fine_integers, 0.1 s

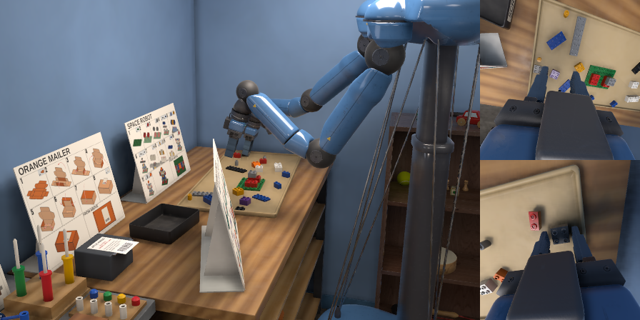R 597 -578 32, 24 -2 -97, -9 -100 0, 43. L 563 58 207, 27 -9 -96, -1 -100 9, 44. Base. Camera 251 1839 706, 15 -95 -28, -99 -16 0
59697,-57819,3189,31053,-1444,3845,4331,56287,5787,20687,30209,34,4211,4377,0,0,0

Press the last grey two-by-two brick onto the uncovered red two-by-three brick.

59742,-57848,2954,31036,-1443,3857,4331,56273,5808,20683,30208,34,4209,4377,-4,4,0
